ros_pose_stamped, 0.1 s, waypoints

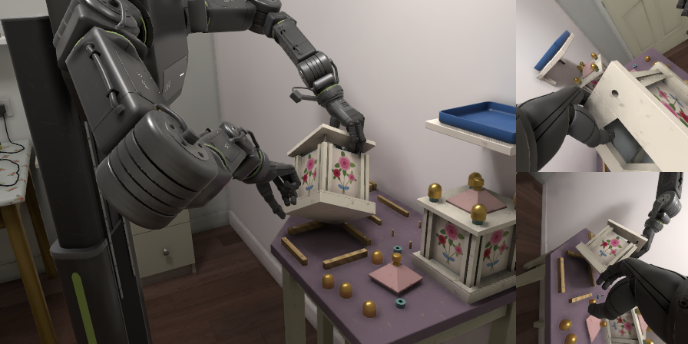R 332 -87 160, 39 -3 -92, 35 93 12, 33, tips 12 17 105, 20 62 105, 5 62 105, -8 34 56, -17 33 50. L 475 133 196, 3 -1 -100, -70 71 -3, 24, tips 12 -20 104, 19 -53 103, 5 -59 105, -8 -33 55, -17 -32 50. Base. Camera 352 -877 555, -8 92 -37, 100 6 -6
right_pose: {position: {x: 0.3324, y: -0.0872, z: 0.1600}, orientation: {x: 0.188, y: 0.962, z: 0.024, w: 0.198}}
right_gripper: {position: 0.0326}
right_thumb: {thumb_x: 0.0122, thumb_y: 0.0165, thumb_z: 0.1048}
right_index: {index_x: 0.0200, index_y: 0.0618, index_z: 0.1055}
right_middle: {middle_x: 0.0053, middle_y: 0.0616, middle_z: 0.1049}
right_ring: {ring_x: -0.0080, ring_y: 0.0341, ring_z: 0.0558}
right_little: {little_x: -0.0175, little_y: 0.0332, little_z: 0.0501}
left_pose: {position: {x: 0.4749, y: 0.1325, z: 0.1960}, orientation: {x: -0.379, y: 0.925, z: -0.013, w: 0.013}}
left_gripper: {position: 0.0236}
left_thumb: {thumb_x: 0.0124, thumb_y: -0.0198, thumb_z: 0.1043}
left_index: {index_x: 0.0189, index_y: -0.0528, index_z: 0.1034}
left_middle: {middle_x: 0.0052, middle_y: -0.0592, middle_z: 0.1054}
left_ring: {ring_x: -0.0079, ring_y: -0.0329, ring_z: 0.0551}
left_little: {little_x: -0.0173, little_y: -0.0325, little_z: 0.0497}
base: {forward: 0.0000, left: 0.0000, turn_left: 0.000}

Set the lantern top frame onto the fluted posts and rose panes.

right_pose: {position: {x: 0.3331, y: -0.0873, z: 0.1596}, orientation: {x: 0.188, y: 0.962, z: 0.024, w: 0.198}}
right_gripper: {position: 0.0319}
right_thumb: {thumb_x: 0.0123, thumb_y: 0.0165, thumb_z: 0.1048}
right_little: {little_x: -0.0173, little_y: 0.0332, little_z: 0.0502}
left_pose: {position: {x: 0.4742, y: 0.1302, z: 0.1940}, orientation: {x: -0.383, y: 0.924, z: -0.019, w: 0.011}}
left_gripper: {position: 0.0307}
left_thumb: {thumb_x: 0.0121, thumb_y: -0.0189, thumb_z: 0.1044}
left_index: {index_x: 0.0210, index_y: -0.0651, index_z: 0.1061}
left_middle: {middle_x: 0.0051, middle_y: -0.0598, middle_z: 0.1056}
left_ring: {ring_x: -0.0087, ring_y: -0.0330, ring_z: 0.0578}
left_little: {little_x: -0.0170, little_y: -0.0325, little_z: 0.0499}
base: {forward: 0.0002, left: 0.0007, turn_left: 0.000}
